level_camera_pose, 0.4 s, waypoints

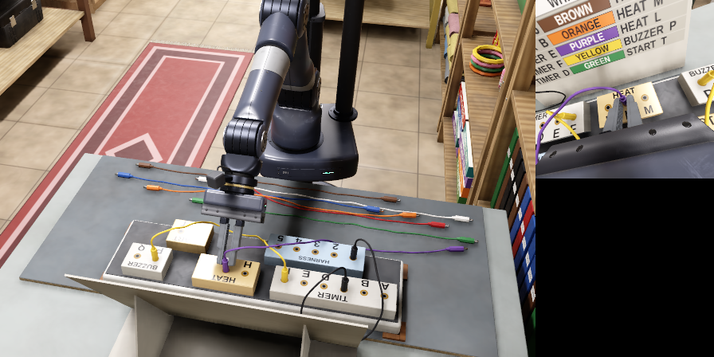R -71 809 741, -15 72 -68, -98 0 21, 10. Base. Camera 1022, 0 64 77, 100 -1 0
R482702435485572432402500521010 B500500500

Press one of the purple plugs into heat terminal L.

R482702435485571431402500521000
